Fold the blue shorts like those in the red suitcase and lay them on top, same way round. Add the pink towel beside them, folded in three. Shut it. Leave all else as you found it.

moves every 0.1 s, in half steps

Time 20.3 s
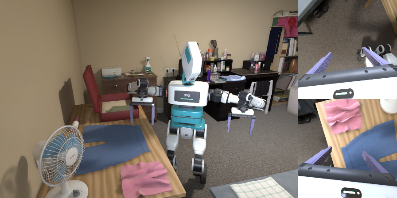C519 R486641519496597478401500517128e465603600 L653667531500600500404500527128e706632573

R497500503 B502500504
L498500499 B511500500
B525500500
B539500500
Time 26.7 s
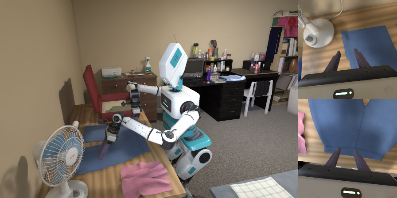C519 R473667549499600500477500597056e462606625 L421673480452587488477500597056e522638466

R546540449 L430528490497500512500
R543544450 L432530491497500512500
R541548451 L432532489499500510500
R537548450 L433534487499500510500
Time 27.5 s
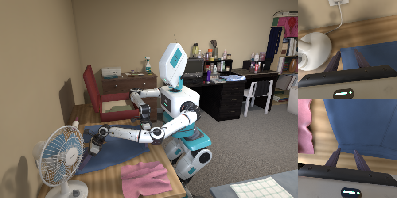C519 R490687529500600500477500597056e469616602 L393686475441580486477500597056e508641482

R510514486 L482510497
hold
L500500500499500502500
L501500498
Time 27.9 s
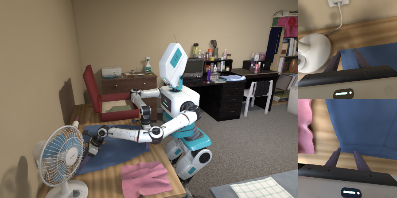C519 R491688528500600500477500597056e470617600 L391686475440579486478500597056e506641484

R500500500
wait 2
L500502500
R500504500 L498504499
R500506500 L498506499
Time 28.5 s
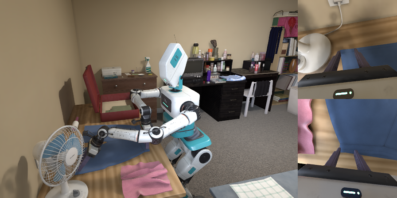C519 R491688528500600500477500597056e470617600 L391687474440579486477500597056e506641484

R500508500 L498508501
R501510498501502498500 L496508501
R500510500 L496510499
R500510500 L498510499
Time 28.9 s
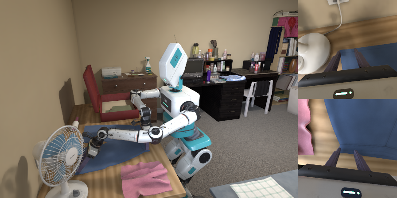C519 R491690528501600500478500597056e470618600 L390689474440579486477500597056e506642485

R500510500 L498510499
R500510500 L496508499
R500512500 L496508499500498500500
R500512500 L498508499
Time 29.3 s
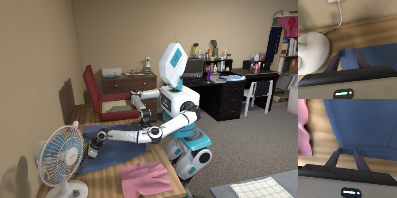C519 R491693528500600500478500597056e470619600 L390691474440579486477500597056e505642486

R501510498 L498510499
R501508498 L496510499
R500510500 L496510501
R500510500 L498508499
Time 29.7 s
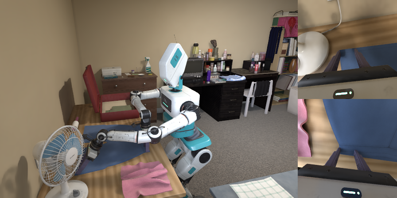C519 R491694528500600500478500597056e470620600 L389693474440579486477500597056e504643487

R500500500 L500500500
L501500498
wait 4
R500502500500500500490 L500502500500500500490
R500502500502500501490 L500502500500500500490
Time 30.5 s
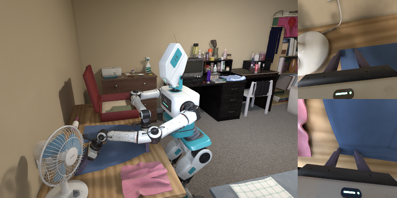C519 R491694528500600500478500597056e470620600 L389693474440579486477500597056e505643487

R502504499502500501490 L499504498500500500490
L499506498
R500504500498500499490 L498506499500500500490
R500506500499500498490 L498506499500500500490
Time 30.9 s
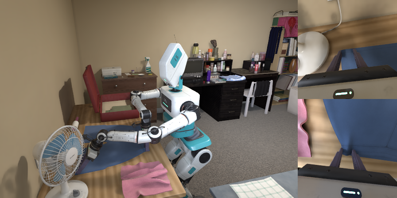C519 R491694528500600500478500597036e470620599 L389693474440579486477500597047e504643487

R500504500501500498490 L498506499500500500490
R500504500500500500490
R502506499500500500490 L501508498501500498490
R502506499500500500490 L499508498499500498490
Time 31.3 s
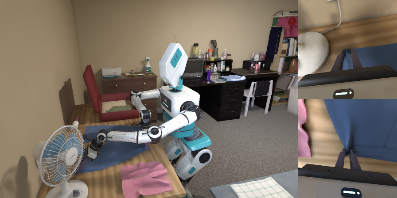C519 R491694528500600500478500598017e470620599 L389693474440579486477499597027e504643488

R502504499501500498491 L499508498498498499490
R502504499499498498491 L501508498500498500490
R502506501501498498495 L501508498501500498491
R500506500500500500495 L499508498501500498491
